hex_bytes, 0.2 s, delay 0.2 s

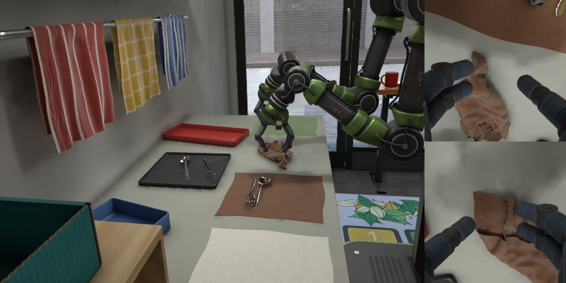R 200 415 1383, 2 100 6, 92 1 -39, 40, tips 0 -29 145, 12 28 146, -12 28 146. L 177 426 1128, 4 99 15, -100 3 6, 43, tips 0 31 146, 12 -29 147, -12 -30 146. Base. Camera 515, -2 33 94, 100 6 0

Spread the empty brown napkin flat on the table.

7ED7D28BB7F57E47FFAF78008008008008008008008008007937BA8A47EC85181CAB0800800800800800800800800800800800800
